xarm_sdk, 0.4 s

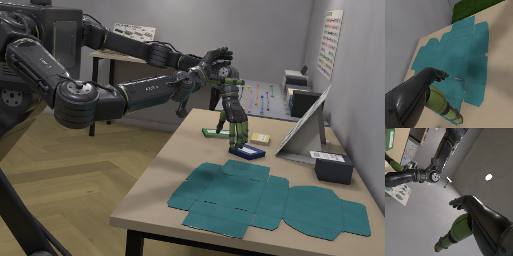R 617 33 1127, 89 45 4, -43 82 38, 96, tips 15 -12 123, 21 106 124, 4 106 125, -13 107 122, -28 104 102. L 611 200 873, -10 14 -99, -56 81 17, 96, tips 15 12 123, 21 -106 124, 4 -106 125, -13 -107 122, -28 -104 102. Base. Camera 681 -1288 1293, -12 96 -26, 98 15 11
right.set_servo_cartesian([616.6, 32.8, 1126.7, 83.7, 67.4, 111.0])
right.set_gripper_position(850)
right.move_thumb(15.0, -12.1, 123.0)
right.move_index(21.1, 105.7, 124.2)
right.move_middle(4.0, 106.4, 125.3)
right.move_ring(-12.5, 106.8, 121.6)
right.move_little(-28.2, 104.4, 102.2)
left.set_servo_cartesian([610.7, 200.2, 873.4, 170.2, -0.4, -145.5])
left.set_gripper_position(850)
left.move_thumb(15.0, 12.0, 123.1)
left.move_index(21.1, -105.7, 124.2)
left.move_middle(4.0, -106.2, 125.3)
left.move_ring(-12.6, -106.9, 121.5)
left.move_little(-28.1, -104.4, 102.2)
base.move(0.0, 0.0, 0.0)

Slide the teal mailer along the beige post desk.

right.set_servo_cartesian([645.5, -40.0, 991.3, 132.1, 24.0, 135.8])
right.move_thumb(14.9, -12.0, 123.1)
right.move_index(21.1, 105.6, 124.3)
right.move_middle(3.9, 106.3, 125.3)
right.move_ring(-12.6, 106.7, 121.6)
right.move_little(-28.2, 104.3, 102.2)
left.set_servo_cartesian([609.8, 199.9, 873.0, 170.2, -0.4, -145.5])
base.move(-0.1, 0.1, 0.0)
